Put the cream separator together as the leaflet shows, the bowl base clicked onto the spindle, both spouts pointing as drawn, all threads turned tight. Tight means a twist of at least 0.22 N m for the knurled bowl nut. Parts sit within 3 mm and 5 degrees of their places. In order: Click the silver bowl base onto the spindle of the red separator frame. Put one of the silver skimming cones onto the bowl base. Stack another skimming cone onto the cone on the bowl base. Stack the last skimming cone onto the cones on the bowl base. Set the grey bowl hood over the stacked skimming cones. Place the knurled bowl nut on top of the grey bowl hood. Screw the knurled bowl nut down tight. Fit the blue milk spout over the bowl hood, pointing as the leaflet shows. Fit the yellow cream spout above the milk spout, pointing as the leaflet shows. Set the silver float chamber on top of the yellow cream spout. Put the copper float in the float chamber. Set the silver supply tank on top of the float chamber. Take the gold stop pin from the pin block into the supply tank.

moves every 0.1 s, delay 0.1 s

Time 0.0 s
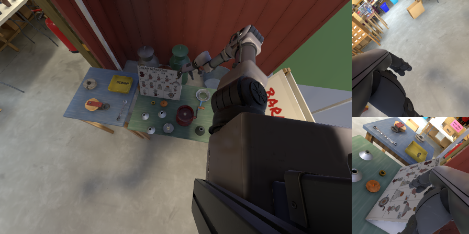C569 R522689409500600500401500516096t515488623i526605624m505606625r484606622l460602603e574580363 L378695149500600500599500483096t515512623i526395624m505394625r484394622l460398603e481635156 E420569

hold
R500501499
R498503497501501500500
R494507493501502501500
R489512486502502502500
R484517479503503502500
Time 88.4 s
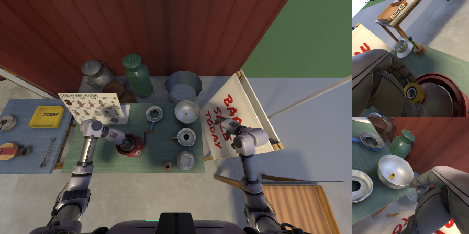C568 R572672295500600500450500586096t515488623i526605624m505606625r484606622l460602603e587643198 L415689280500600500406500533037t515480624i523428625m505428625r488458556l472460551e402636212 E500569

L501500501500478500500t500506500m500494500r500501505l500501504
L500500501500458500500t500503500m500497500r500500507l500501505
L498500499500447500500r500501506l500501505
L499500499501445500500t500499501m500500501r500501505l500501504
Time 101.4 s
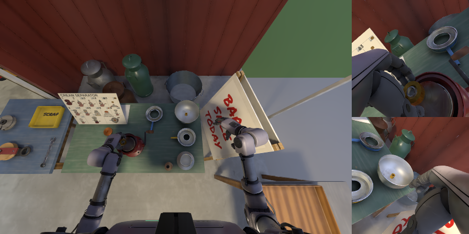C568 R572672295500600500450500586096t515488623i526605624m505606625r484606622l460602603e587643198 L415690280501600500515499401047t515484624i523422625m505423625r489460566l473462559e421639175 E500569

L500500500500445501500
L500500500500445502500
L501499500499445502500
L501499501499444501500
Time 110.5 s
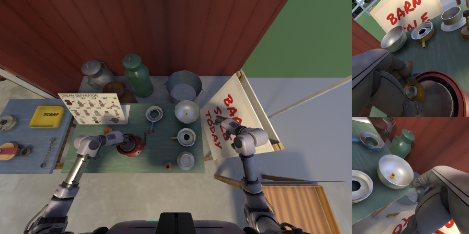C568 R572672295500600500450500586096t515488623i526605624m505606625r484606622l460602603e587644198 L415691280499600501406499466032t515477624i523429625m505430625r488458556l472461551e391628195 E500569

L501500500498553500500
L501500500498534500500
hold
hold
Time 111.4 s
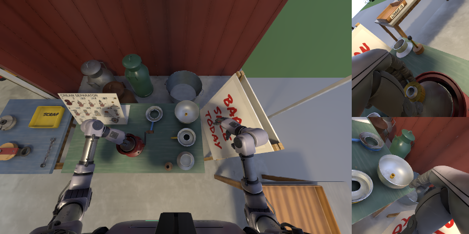C568 R572672295500600500450500586096t515488623i526605624m505606625r484606622l460602603e587643198 L416691280500600500406500534033t515478624i523429625m505431625r488457556l472460551e403636213 E500569

Li500499500m500499500
L500500500t500499500i500499500m500499500
Lt500501500i500497500m500497500
Lt500505500i501494500m500493500r500501503l500500502
L500500500500497500500t500506499r500501505l500501505
L500500500500479500500t500504500r500502506l500500506
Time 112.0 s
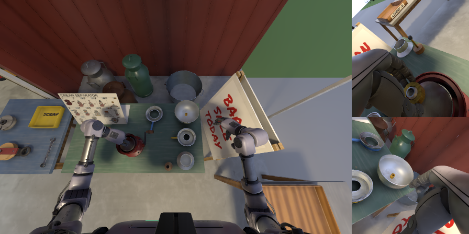C568 R572672295500600500450500586096t515488623i526605624m505606625r484606622l460602603e587643198 L416691280500600500406500533041t515482625i523425625m505427625r488458556l473461551e403636213 E500569

L499500500500459500500t500501500r500501506l500501505
L498500499500448500500t500499500r500500505l500501504
L499500499500445500500
L501500500501444500500t500499500r500500502
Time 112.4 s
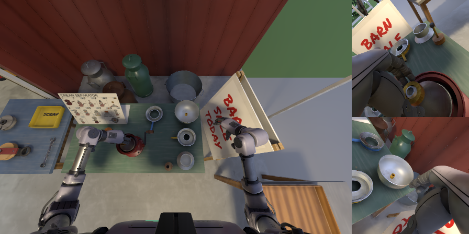C568 R572672295500600500450500586096t515488623i526605624m505606625r484606622l460602603e587643198 L415691280499600499401499486048t515485624i523422625m505422625r489460564l473462558e394630201 E500569

L501500500502444500500
L501499499502446500500
L501499500502446500500
L501499500502445500500
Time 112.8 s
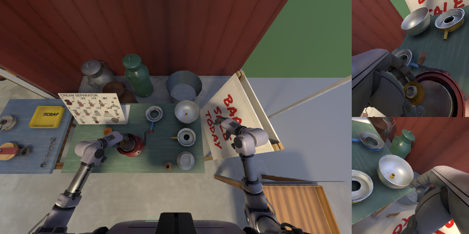C568 R572672295500600500450500586096t515488623i526605624m505606625r484606622l460602603e587643198 L415691280499600498440498420047t515484624i523422625m505422625r489460566l473463559e394627183 E500569

L501500500501445500500t500498500i500502500m500502500
L501500500501444501500t500495500i500505500m500505500
L501499501501449502500
L501499500500466502500t500496500i500505500m500505500
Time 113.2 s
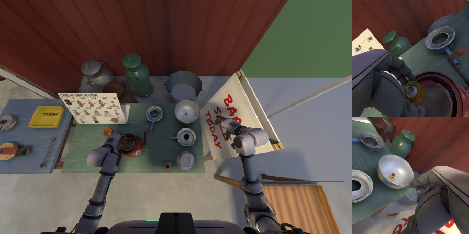C568 R572672295500600500450500586096t515488623i526605624m505606625r484606622l460602603e587643198 L415691280501600499512499401044t515483624i523424625m505424625r489460566l473463559e420639175 E500569

L500500500t500496500i500505500m500505500
L498500500500498501500t500496500i500505500m500501500
Lt500499500i500501500
Lt501484496i499507498m500507497r500500499l500500499
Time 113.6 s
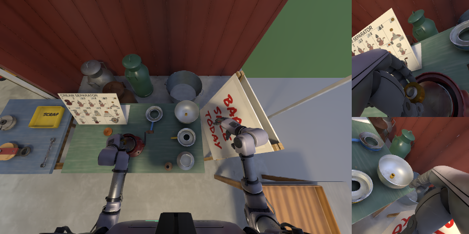C568 R572672295500600500450500586096t515488623i526605624m505606625r484606622l460602603e587643198 L415690280500600500540500409036t515479625i523429626m505429626r489460566l473463559e433643177 E500569

L500500499500503500500t502469490i499515496m500515495r500500497l500500498
L500500500500520500500t504459483i498521493m500520492l500500497
L499500500500538500500t504461484i498521493r500500497
L499500500500549500500t505461484i498522493m500521492r500500497l500500498
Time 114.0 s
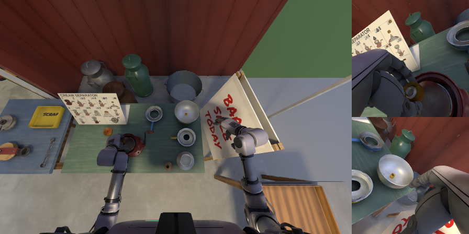C568 R572671295500600500450500586096t515488623i526605624m505606625r484606622l460602603e587643198 L416691280500600500531500405032t514476624i523429625m505429625r489460563l473463557e429641176 E500569

L499500500500550500500l500500498
L499500501500551499500r500500497l500500498
L500500501500552499500
L500500501499551499500t505460483r500499497l500499498
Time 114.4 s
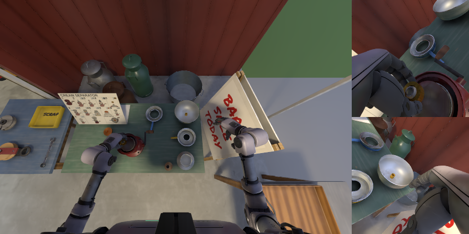C568 R572672295500600500450500586096t515488623i526605624m505606625r484606622l460602603e587643198 L415691280499600500462500407032t515476624i523430625m505430625r489460560l473463555e402631178 E500569

L500500501499550499500
L500500501500552499500
L501500500500549499500t501460483i498522493m500518493r500499498l500499498
L502500499499532499500
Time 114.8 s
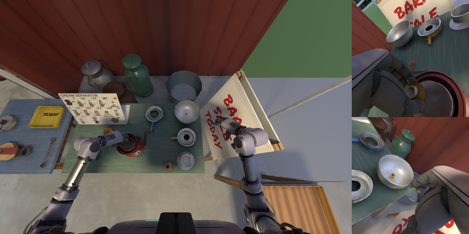C568 R572672296500600500450500586096t515488623i526605624m505606625r484606622l460602603e587644198 L415691280499600500411499455031t521476624i523429625m505431624r488459557l473462553e391627193 E500569

L502500498499514499500t494461483i498523493r500499499
hold
Lt491460483r500499500l500499499
Lt495468488i499517495m500512495l500499500
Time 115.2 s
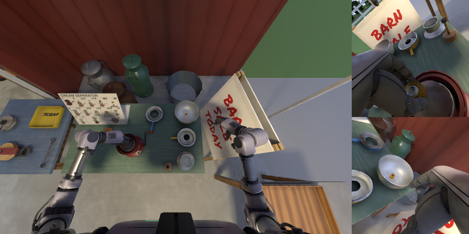C568 R572672296500600500450500586096t515488623i526605624m505606625r484606622l460602603e587644198 L415691281500600500402500481030t525476624i523429625m505433625r488458556l473461551e393630199 E500569

Lt497489498i500506499m500504499
Lt500501500i500499500m500499500r500501500l500501501
Ll500501500
Li500499500
Lt500500499i500499500m500500499
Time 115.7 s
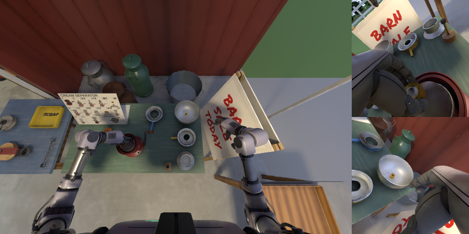C568 R572672295500600500450500586096t515488623i526605624m505606625r484606622l460602603e587643198 L416691280500600500402500482034t525479624i523429625m505430625r488458556l472461551e393630200 E500569

Lt500502500i500497500m500498500
Lt497506500i501493500m500493500r500501503l500501503
Lt493508500m500491500r500501505l500501505
Lt493504500i500496500m500494500r500501505l500500506
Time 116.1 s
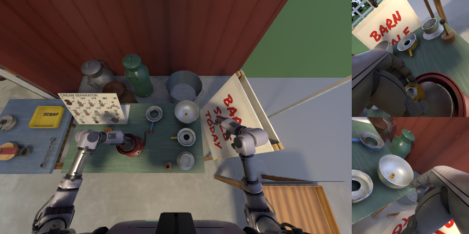C568 R572672295500600500450500586096t515488623i526605624m505606625r484606622l460602603e587643198 L416691280500600500402500482042t523482624i523424625m505426625r488459557l473462552e393630200 E500569

Lt494501500i500499500r500501506l500501505
Li500501500r500501505
Lt498499500r500500504l500501502
Ll500500501
